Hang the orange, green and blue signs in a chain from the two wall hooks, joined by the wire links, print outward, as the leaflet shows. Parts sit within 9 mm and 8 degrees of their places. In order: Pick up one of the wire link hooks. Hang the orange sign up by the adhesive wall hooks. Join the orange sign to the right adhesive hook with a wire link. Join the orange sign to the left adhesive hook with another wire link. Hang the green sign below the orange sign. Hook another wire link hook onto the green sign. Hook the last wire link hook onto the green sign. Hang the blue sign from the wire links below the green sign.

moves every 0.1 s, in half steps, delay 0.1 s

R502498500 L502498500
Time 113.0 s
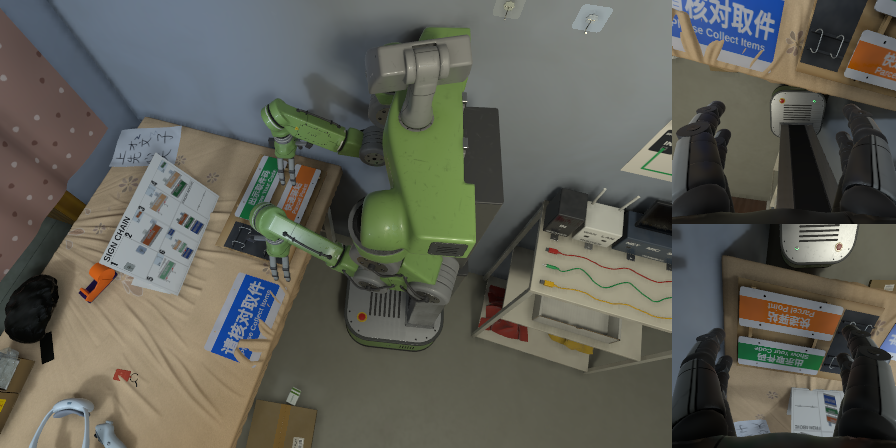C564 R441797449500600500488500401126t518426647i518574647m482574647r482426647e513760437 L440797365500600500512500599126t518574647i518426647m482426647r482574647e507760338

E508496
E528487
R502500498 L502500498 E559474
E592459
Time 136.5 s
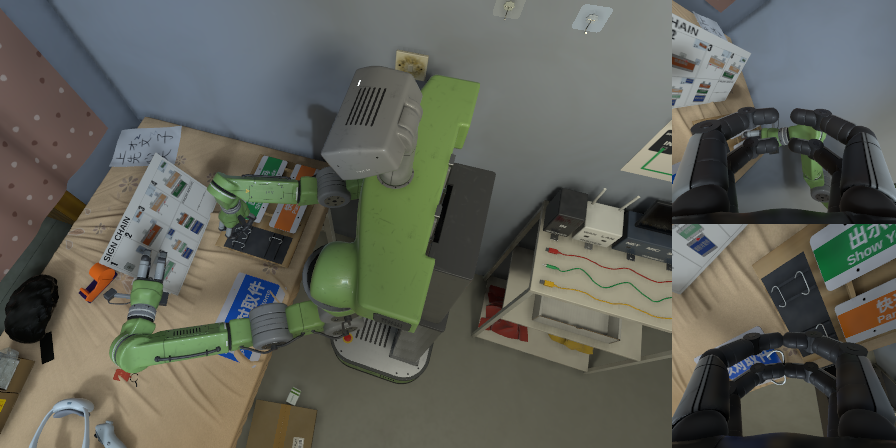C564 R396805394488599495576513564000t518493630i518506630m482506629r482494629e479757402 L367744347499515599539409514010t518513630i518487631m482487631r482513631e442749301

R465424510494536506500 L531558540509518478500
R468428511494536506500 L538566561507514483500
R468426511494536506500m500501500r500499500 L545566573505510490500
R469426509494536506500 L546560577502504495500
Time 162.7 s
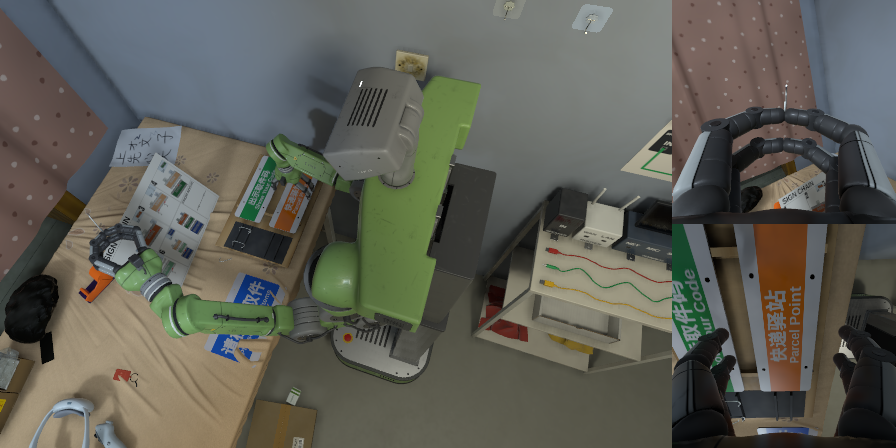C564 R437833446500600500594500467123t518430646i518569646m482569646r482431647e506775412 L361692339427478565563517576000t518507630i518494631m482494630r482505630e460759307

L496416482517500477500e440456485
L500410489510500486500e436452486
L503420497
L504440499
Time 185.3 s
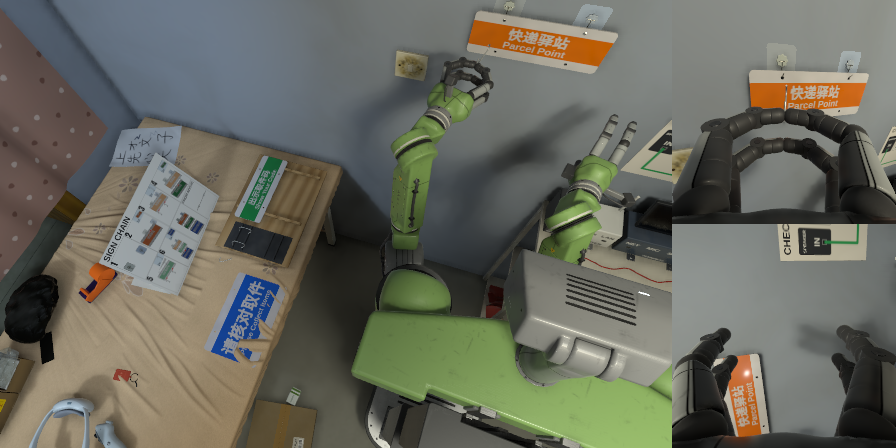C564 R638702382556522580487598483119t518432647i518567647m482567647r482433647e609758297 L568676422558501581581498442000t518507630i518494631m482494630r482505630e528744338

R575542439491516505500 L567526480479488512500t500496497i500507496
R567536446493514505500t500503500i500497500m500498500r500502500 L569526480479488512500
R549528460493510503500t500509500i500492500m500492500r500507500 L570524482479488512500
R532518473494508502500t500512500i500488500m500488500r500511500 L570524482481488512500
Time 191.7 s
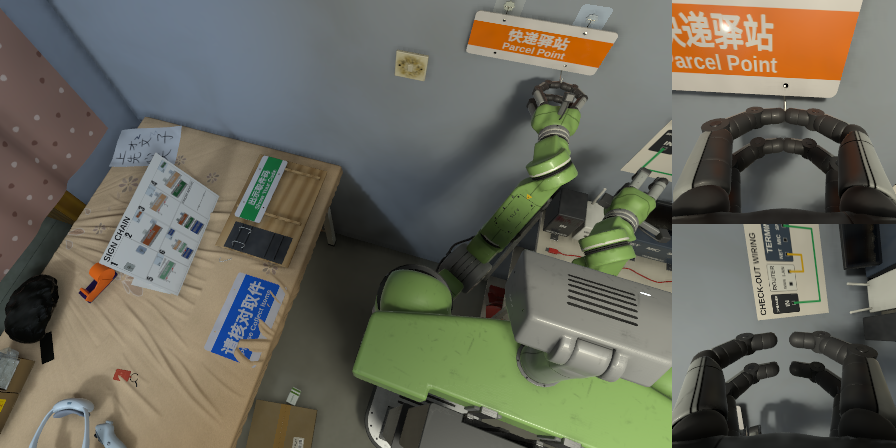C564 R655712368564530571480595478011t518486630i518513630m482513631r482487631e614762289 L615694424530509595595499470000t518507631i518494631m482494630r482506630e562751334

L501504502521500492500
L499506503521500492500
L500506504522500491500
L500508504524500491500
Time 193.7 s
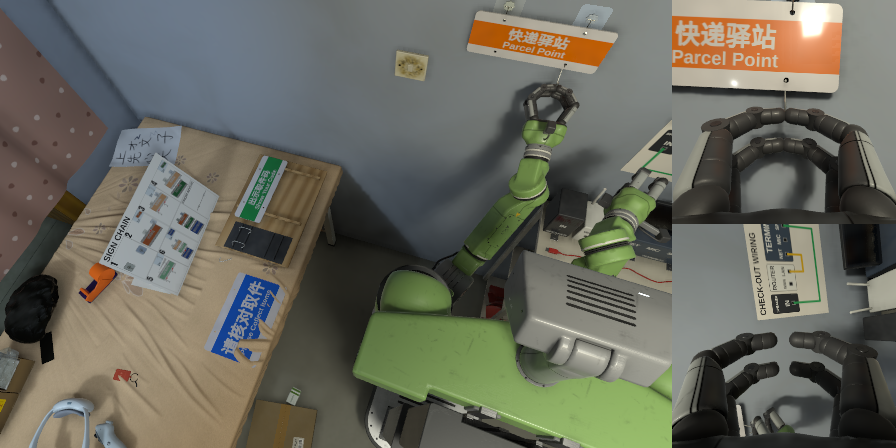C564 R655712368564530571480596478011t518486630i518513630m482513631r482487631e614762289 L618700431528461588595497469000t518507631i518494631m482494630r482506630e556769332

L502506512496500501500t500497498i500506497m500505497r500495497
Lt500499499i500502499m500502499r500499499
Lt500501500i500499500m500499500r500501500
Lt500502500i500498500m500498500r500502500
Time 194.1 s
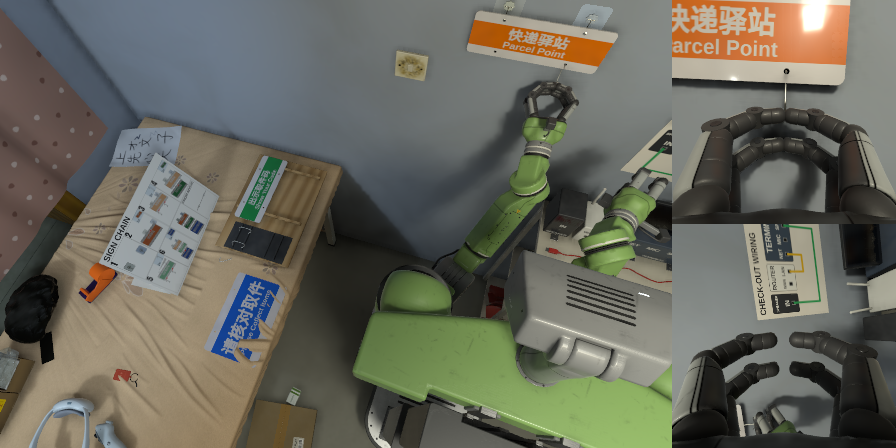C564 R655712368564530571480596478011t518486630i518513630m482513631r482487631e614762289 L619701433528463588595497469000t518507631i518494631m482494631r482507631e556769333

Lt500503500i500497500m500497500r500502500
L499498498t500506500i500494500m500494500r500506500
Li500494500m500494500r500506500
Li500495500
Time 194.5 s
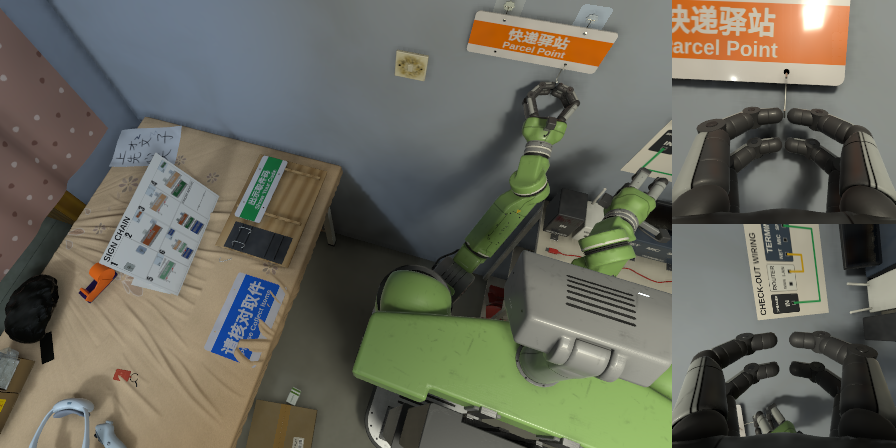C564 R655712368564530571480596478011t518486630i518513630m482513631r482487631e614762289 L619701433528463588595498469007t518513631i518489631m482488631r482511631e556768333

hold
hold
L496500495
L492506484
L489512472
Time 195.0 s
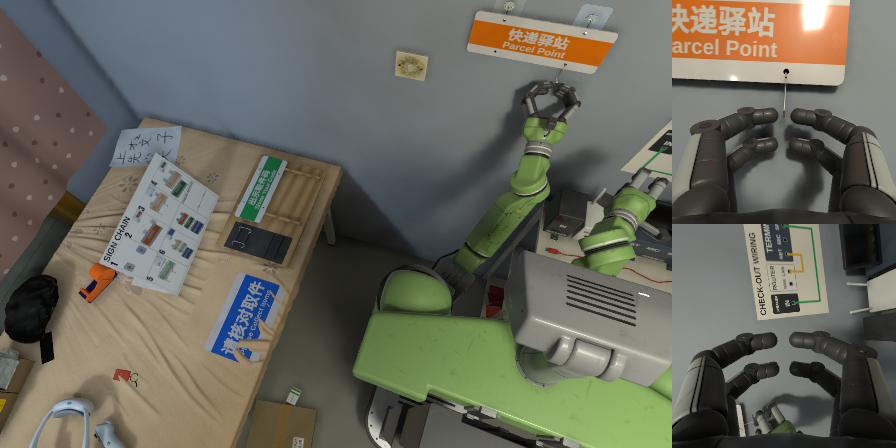C564 R655712368564530571480596478011t518486630i518513630m482513631r482487631e614762289 L618702432528463588595497469011t518514631i518486631m482486631r482514631e556769332

L486514465
R495502498 L484512459i500501500m500501500
R488514502495498504500 L481510451
R478528511488494509500 L474510444500500500500
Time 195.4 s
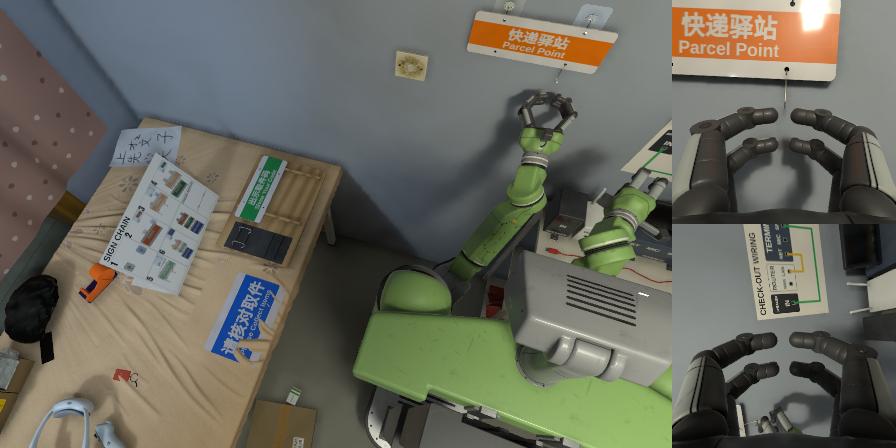C564 R655713368564530571480595478011t518486630i518513630m482513631r482487631e614762289 L616704425528463588595498468011t518514631i518486631m482486631r482514631e552774326

R466546517479492512500 L454510447494504502500
R455560522473490515500 L429514461488508507500
R448568526470488518500 L410514488480510510500
R444572528469488520500 L403514514476512511500
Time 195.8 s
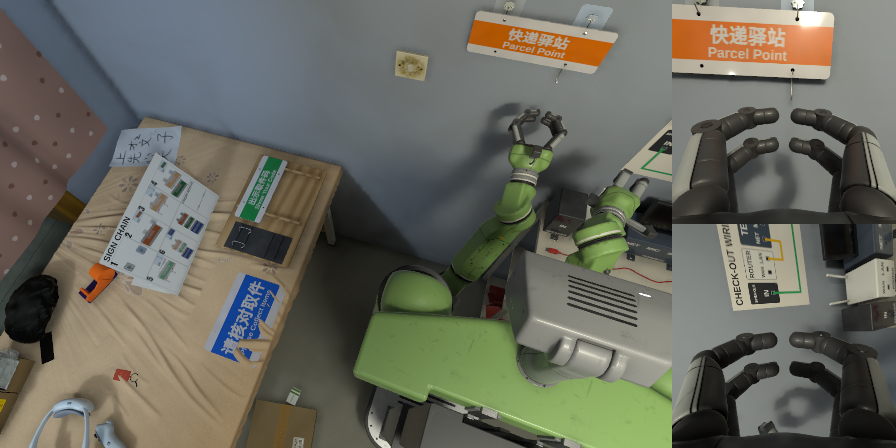C564 R648724372556547569473588462011t518486630i518513630m482513631r482487631e613760290 L605708416533470589594499465010t518514631i518487631m482487631r482514631e541776318

R447572529469488520500 L403514531475514512500
R449574530469488519500e497490527 L409514535475516512500
R450574530469486519500e497488527 L420512531477514513500e475482503
R449572528469486520500 L432508524480512510500
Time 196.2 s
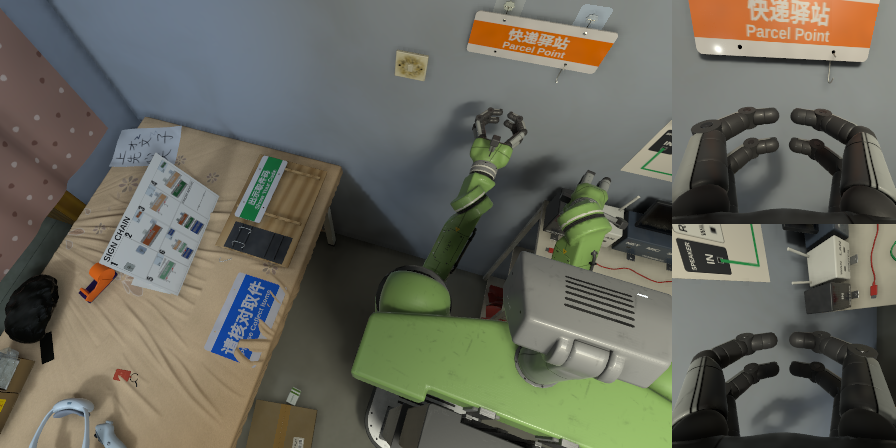C564 R636740379543568559466573441011t518486630i518513630m482513631r482487631e612757294 L585711422544489589590500456010t518514631i518487631m482487631r482514631e531772319

R450574526469488520500 L451506517486510508500
R451572528469488520500 L467502509491506505500
R449574528469488520500 L484500502494504502500
R451572528469488520500 L496500500
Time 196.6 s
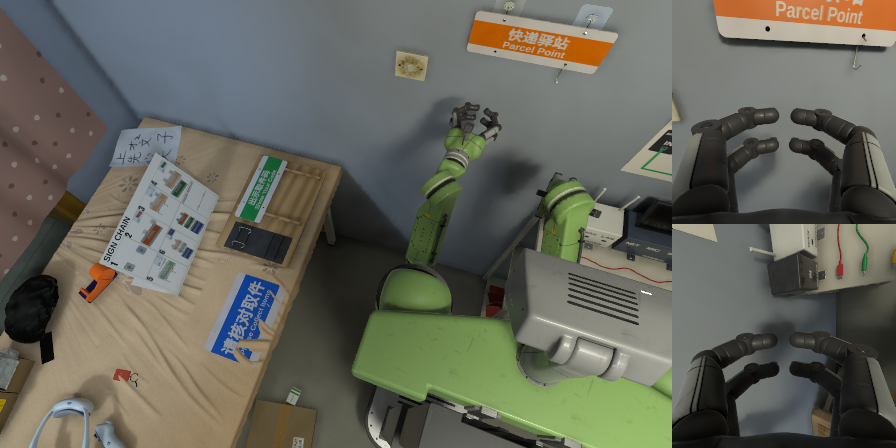C564 R625756385527585545463552423011t518486630i518513630m482513631r482487631e611753300 L576713426550499587587500450010t518514631i518487631m482487631r482514631e529770321

R454568526473488519500
R460560524477488518500
R470544516484492513500
R480528510488496509500
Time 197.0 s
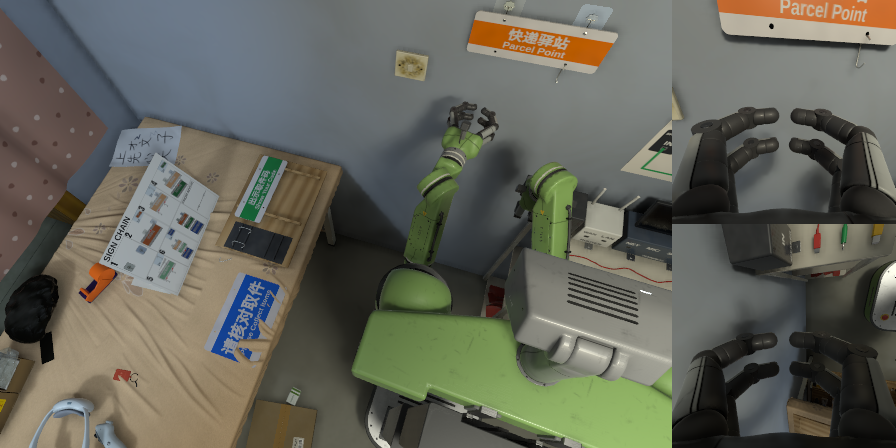C564 R615771390513595528464531412011t518486630i518513630m482513631r482487631e611751308 L576713426550500587587500450010t518514631i518487631m482487631r482514631e529769322

R490512502
hold
hold
R501498497
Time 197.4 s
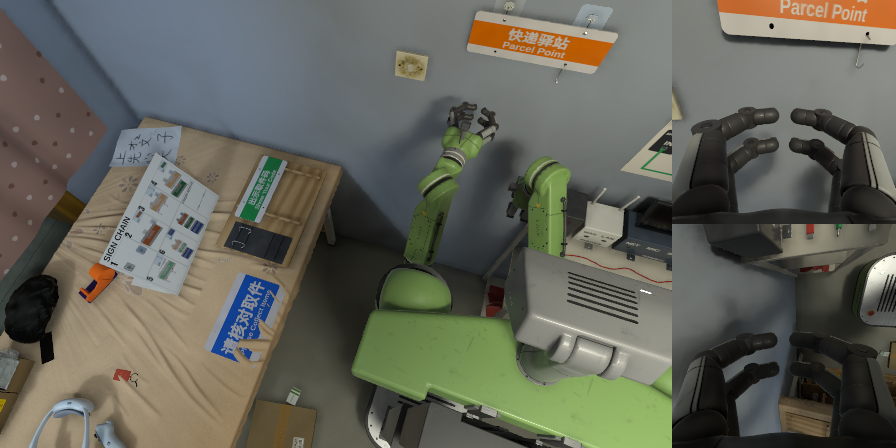C564 R613773391510596525464527410011t518486630i518513630m482513631r482487631e611751309 L576713426550500587587500450010t518514631i518487631m482487631r482514631e529769322

R502500499500498500500
hold
R501498497
L501498497
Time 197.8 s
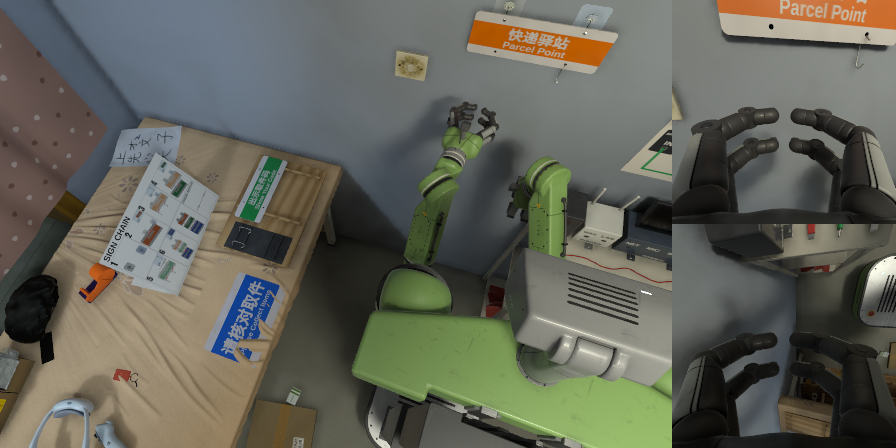C564 R613774391510596525465527410011t518486630i518513630m482513631r482487631e611751309 L576713426550500587587500450010t518514631i518487631m482487631r482514631e529769322

hold
hold
B500500504
B500500515
B500500532
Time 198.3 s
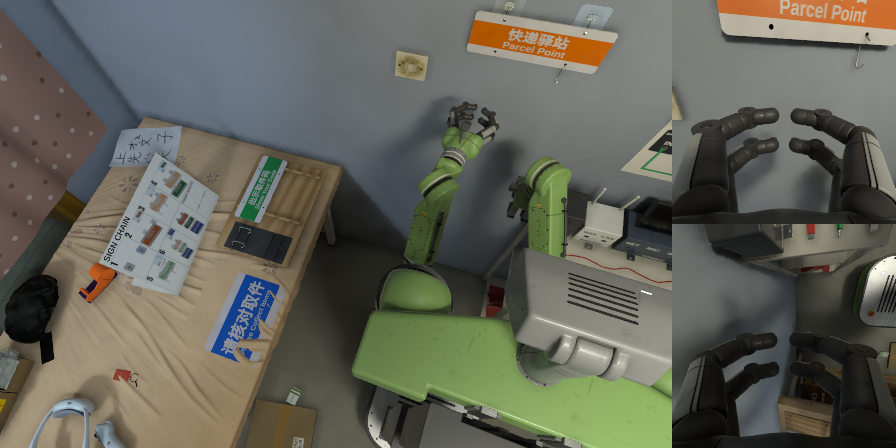C564 R612773392510596525466527410011t518486630i518513630m482513631r482487631e610751310 L575713426549500587587500451010t518514631i518487631m482487631r482514631e528769321

B500500548
B500500560
B500500567
B500500570
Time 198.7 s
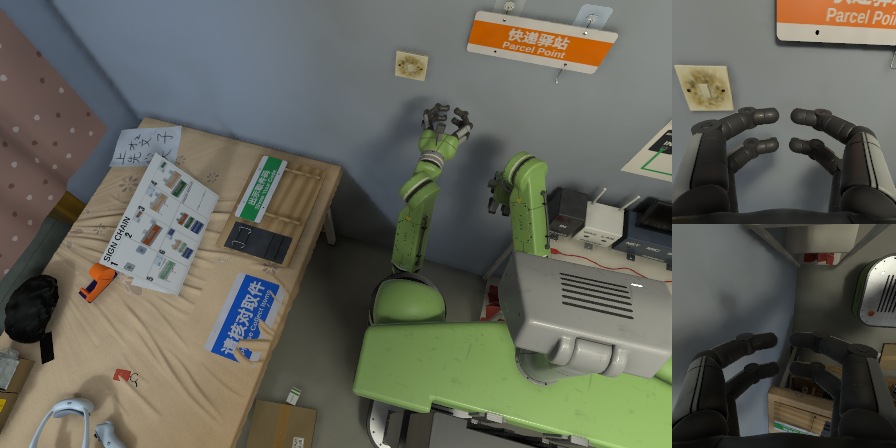C564 R593773398506596526479527406011t518486630i518513630m482513631r482487631e602751317 L550713427536500593593500464010t518514631i518487631m482487631r482514631e518769315

B500500569
B500500562
B500500552
B500500538
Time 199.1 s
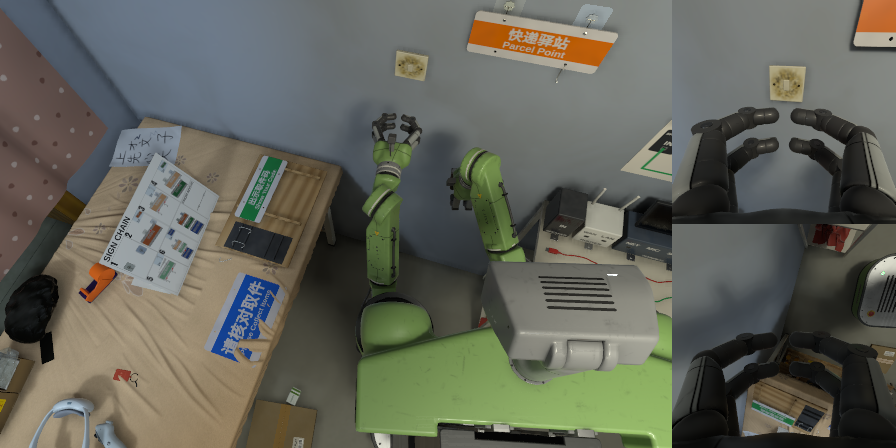C564 R566773402501596527498527404011t518486630i518513630m482513631r482487631e591751324 L519713422518500598598500482010t518514631i518487631m482487631r482514631e509769306

B500500521
B501500509
B504499507
B509498515
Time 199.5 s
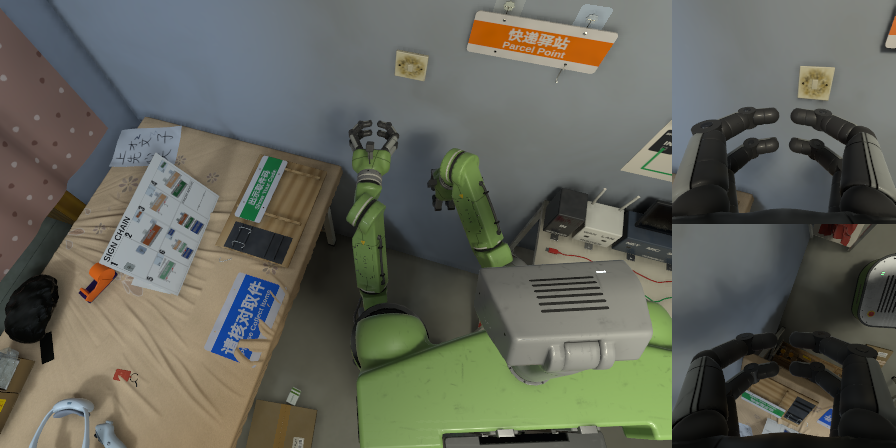C564 R558773402499596527504527404011t518486630i518513630m482513631r482487631e588751326 L509713419512500599599500488010t518514631i518487631m482487631r482514631e508769305

B515497524
B520496533
B525495541
B529494549
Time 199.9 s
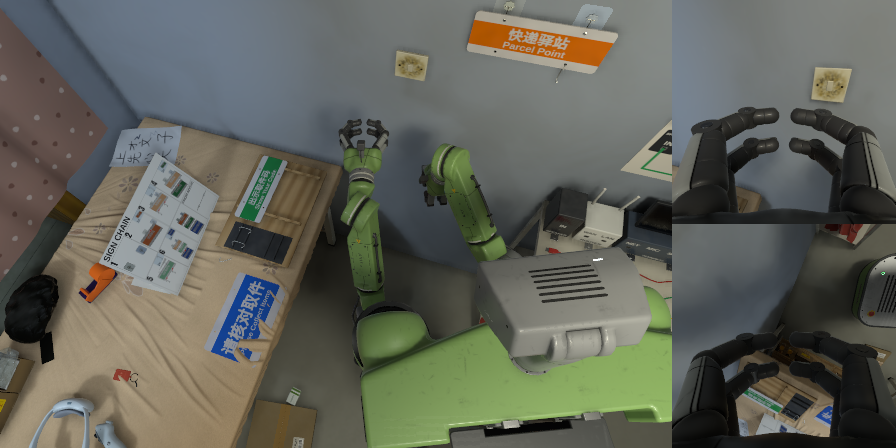C564 R546773409497596527513527404011t518486630i518513630m482513631r482487631e583751336 L496713422502500600600500498010t518514631i518487631m482487631r482514631e505769308

L502500498 B533494556
B536494562
B540493568
B543493572
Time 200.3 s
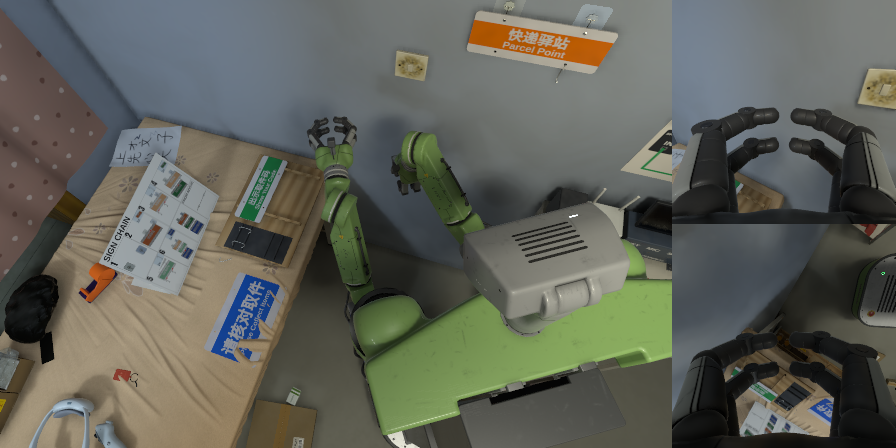C564 R526773418493596526527527407011t518486630i518513630m482513631r482487631e572751354 L475713423487500599599500513010t518514631i518487631m482487631r482514631e500769312

B546492577
B547492580
B549492583
B550493585
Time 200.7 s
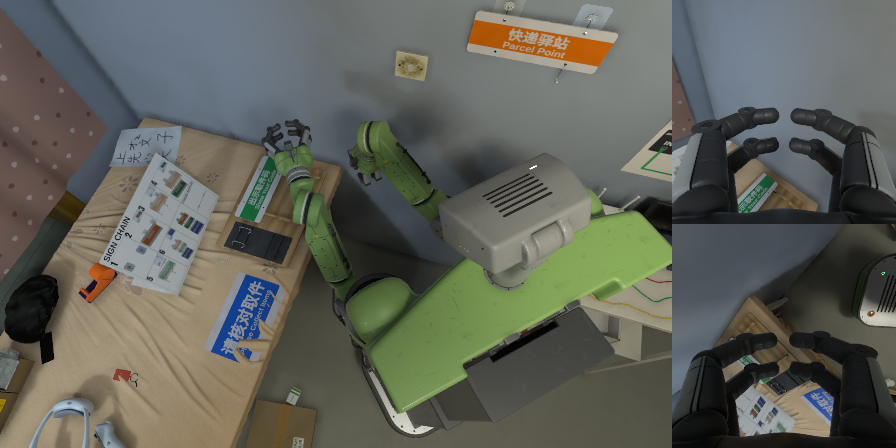C564 R488773427486596523550527418011t518486630i518513630m482513631r482487631e551751374 L438713418462500593593500538010t518514631i518487631m482487631r482514631e491769317

B550493585
B550492585
B549492584
B548492582
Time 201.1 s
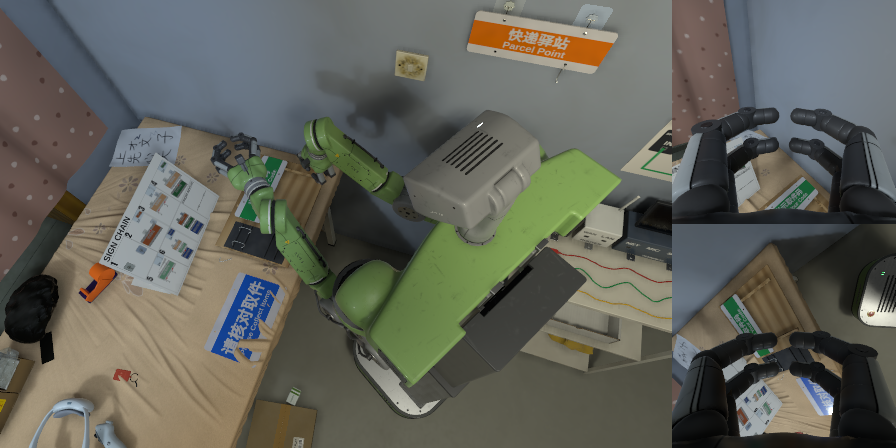C564 R455773425482596519567527430011t518486630i518513630m482513631r482487631e526751390 L408713407443500582582500557010t518514631i518487631m482487631r482514631e481769319

B547493579
B545493575
B542493571
B538493565
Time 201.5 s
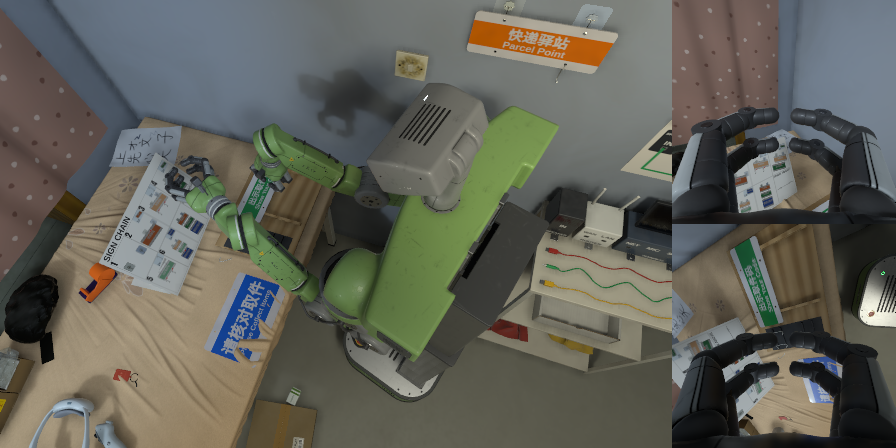C564 R422773417478596515581527447011t518486630i518513630m482513631r482487631e500751398 L381713388426500567567500574010t518514631i518487631m482487631r482514631e472769319

B535494559
L505496497 B531494552
B527495546
R504498498 B522496539
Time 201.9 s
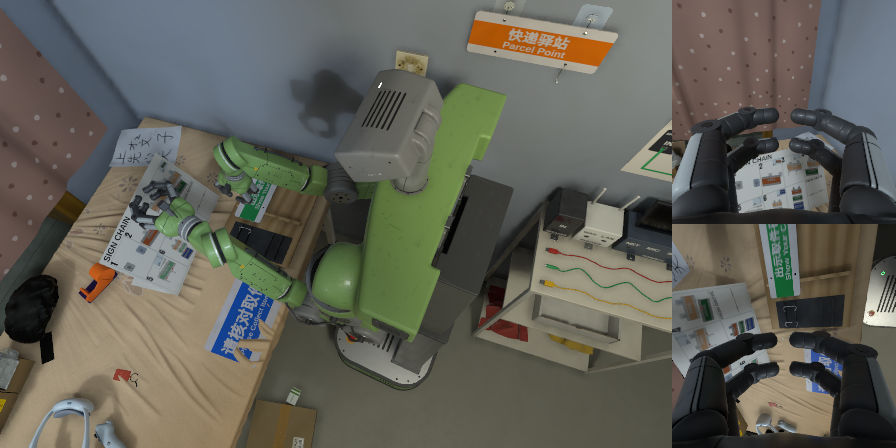C564 R400773406476596511588527462011t518486630i518513630m482513631r482487631e481751400 L364713370416500554554500584010t518514631i518487631m482487631r482514631e466769318

B517496530
B512497521
B508498513
hold
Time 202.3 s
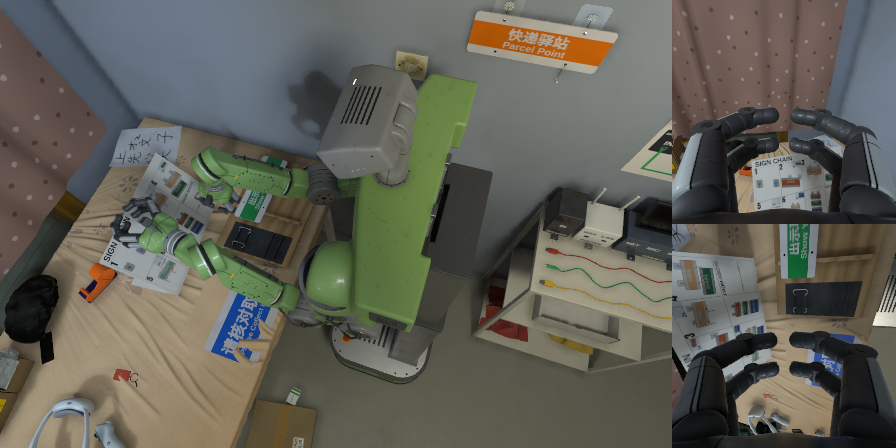C564 R390774399475596509591526469011t518486630i518513630m482513631r482487631e472751400 L356713360412500547547500588010t518514631i518487631m482487631r482514631e463769317

hold
hold
hold
hold
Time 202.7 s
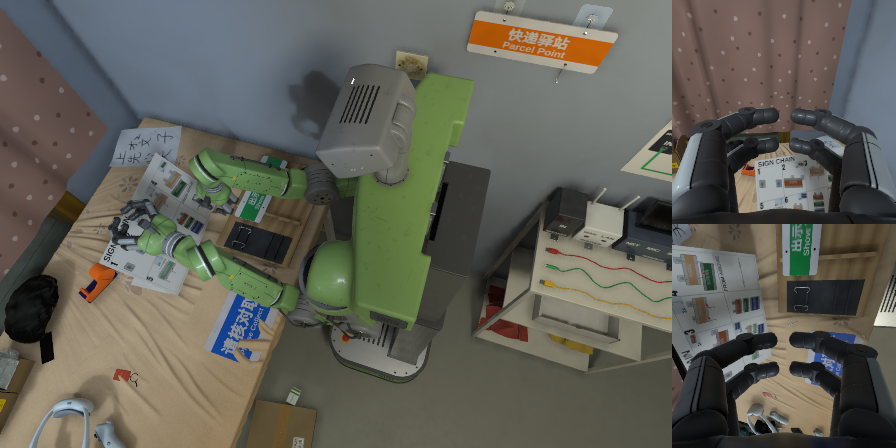C564 R390773399475596509591527469011t518486630i518513630m482513631r482487631e472751400 L357713360411500546546500589010t518514631i518487631m482487631r482514631e463769318

hold
R501514502502488499500 L503506497504506492500
R500532500505474496500 L508514491509514482500
R498552501509460495500 L511524484513524470500
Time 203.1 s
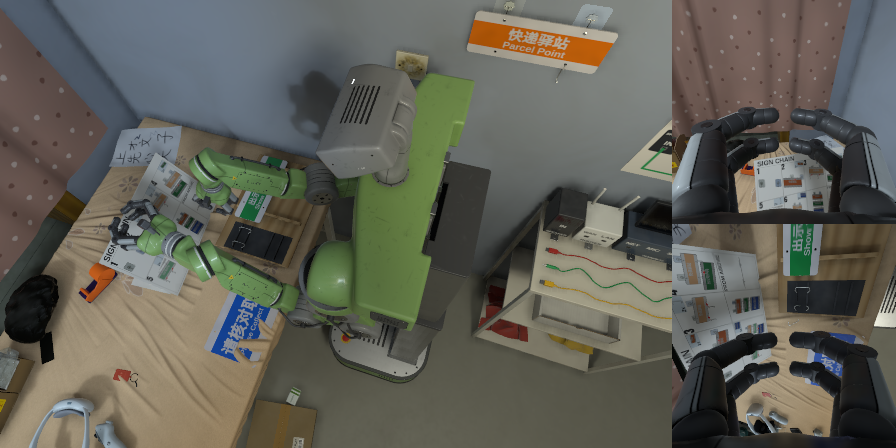C564 R389776399475596508593526475011t518486630i518513630m482513631r482487631e472753400 L357714360413502549549496587010t518514631i518487631m482487631r482514631e463769317

R496566501511450494500 L512532479517530463500
R496576501511444494500 L511536475520534458500
R496578501510440492500 L509538476521536455500
R494580502510438492500 L511538475520536453500
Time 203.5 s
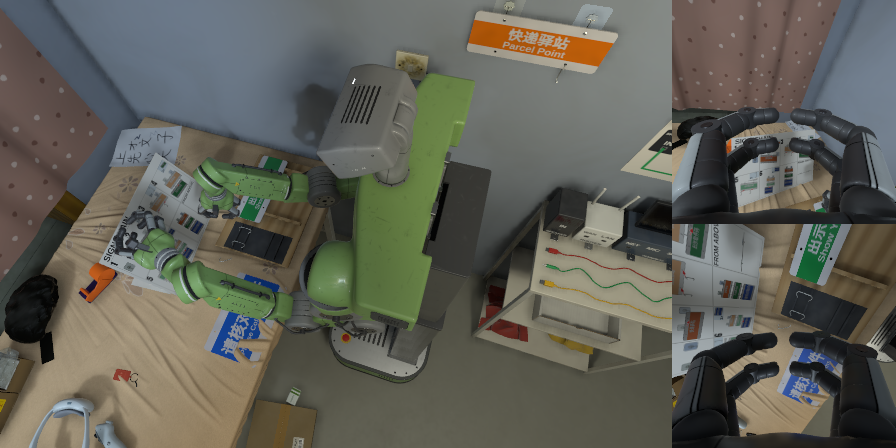C564 R388790399477597507597522512011t518486630i518513630m482513631r482487631e474759401 L359722356428517567561470573010t518514631i518487631m482487631r482514631e459764311

R494580502513438494500 L511538477520536453500
R496580501513440494500 L512536479520534458500
R496580501511440494500 L510532480517530463500
R494580502511438494500 L508524485512522473500
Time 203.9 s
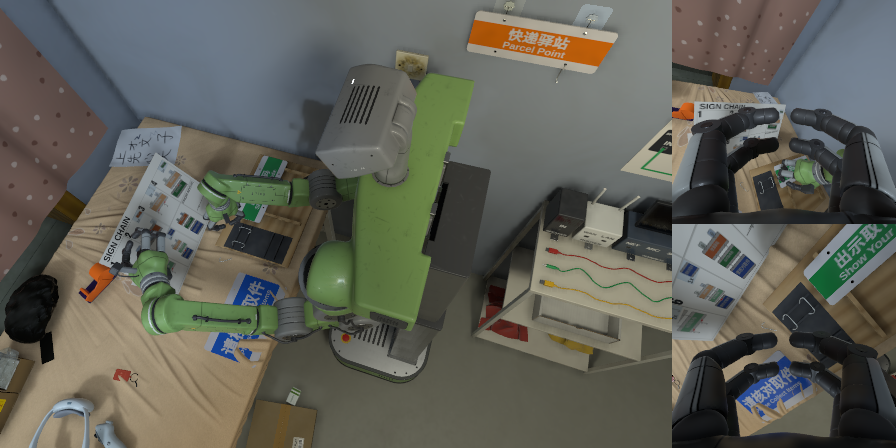C564 R386807399481598506582513555011t518486630i518513630m482513631r482487631e474763402 L361730351454524585563441551010t518514631i518487631m482487631r482514631e452759306

R494578502513440494500 L506514492508514480500
R497572503511444494500 L504506499
R499562503509450495500
R499546503508462497500
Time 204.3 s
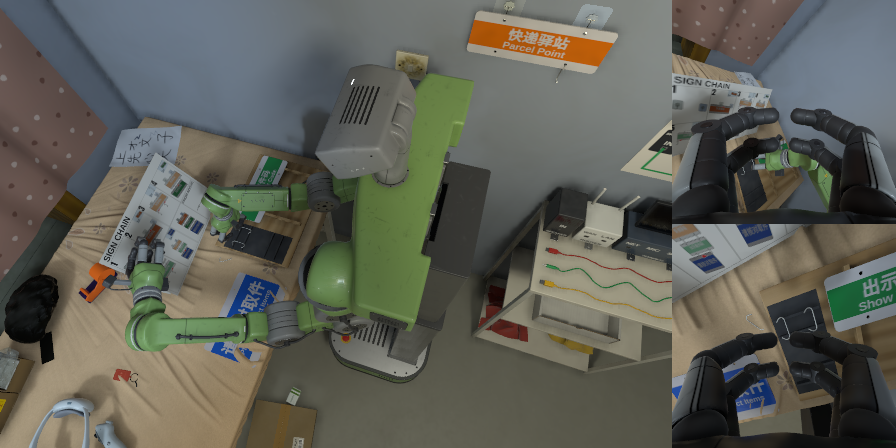C564 R385824399484599506553503585011t518486630i518513630m482513631r482487631e472766401 L362733350464524590559431542010t518514631i518487631m482487631r482514631e450757305

R500530500504476499500
R502514499502488499500 L504500501
R503504501 L504500501500502500500
hold
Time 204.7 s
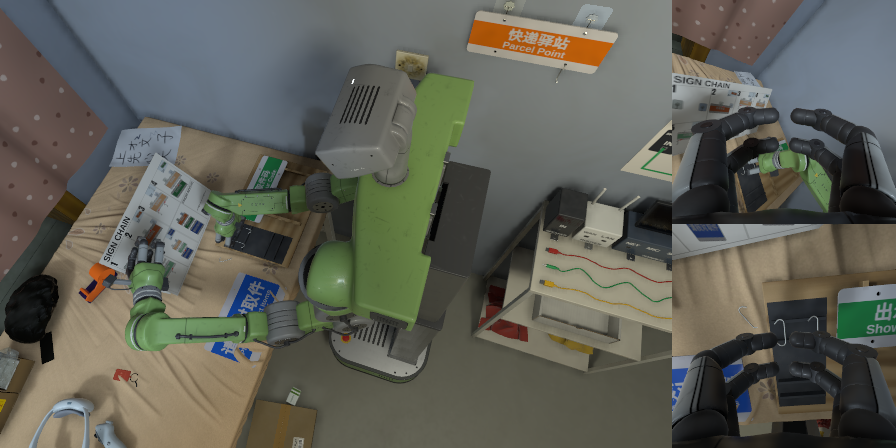C564 R385830399485599506538500592011t518486630i518513630m482513631r482487631e472766401 L362733350464525590559431542010t518514631i518487631m482487631r482514631e450757305

hold
L503498501
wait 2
R503498503
L505496503
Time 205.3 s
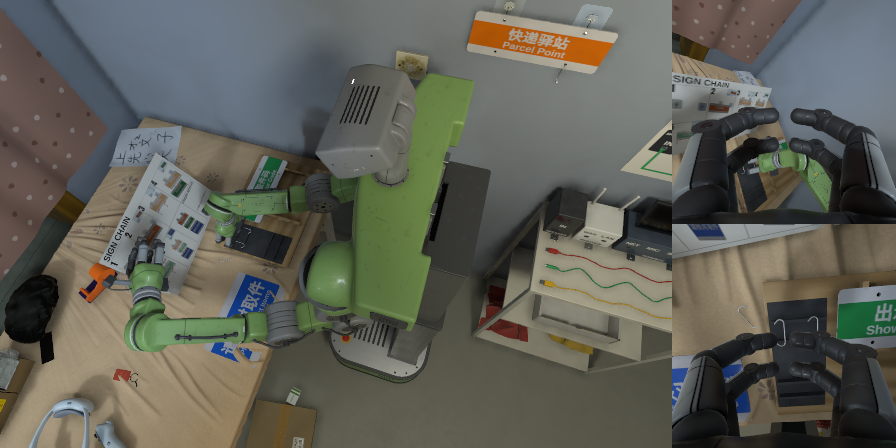C564 R385829399484599506538500592011t518486630i518513630m482513631r482487631e472766401 L362733350465525590560431542010t518514631i518487631m482487631r482514631e450757305

hold
L503498503
hold
R499508503
R493528504499498496500
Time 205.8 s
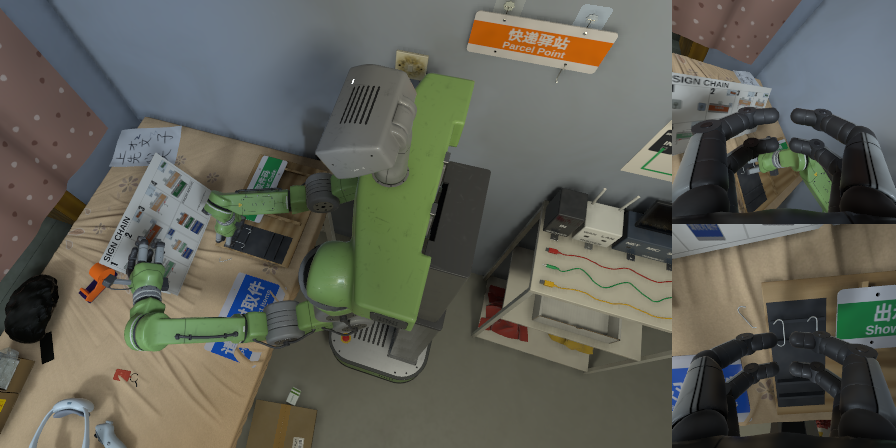C564 R384830400484599506538500592011t518486630i518513630m482513631r482487631e471766401 L362733350465525590560431542010t518514631i518487631m482487631r482514631e450757305

R487548506495496491500
R481560506494494489500
R483556506497494492500
R489542506499496496500
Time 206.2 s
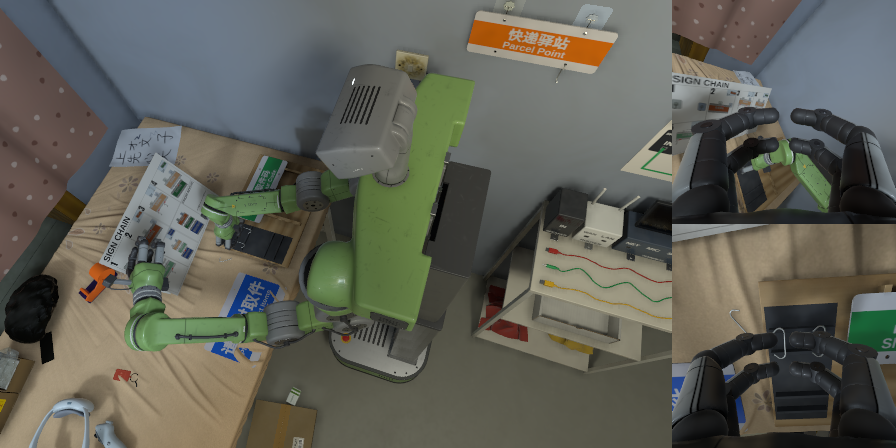C564 R381842401492600504535500594011t518486630i518513630m482513631r482487631e462764402 L362733350465525590559431542010t518514631i518487631m482487631r482514631e450757305

R497528503
R501520502498500501500
R503518501
R501518502
